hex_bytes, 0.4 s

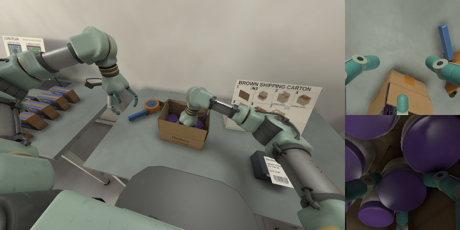R 62 515 379, -16 99 -2, -27 -6 -96, 59, tips 0 -39 146, 33 18 146, -32 18 146. L -217 337 391, 0 100 1, -68 0 74, 70, tips 0 43 147, 38 -21 146, -37 -21 146. Base. Head 14 45. Camera 591, 0 71 70, 100 0 0

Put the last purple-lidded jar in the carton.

8017FE80F8008008008B180077E81789885D82276885582580080080080080080080B800800800800800800800800800800800800800800
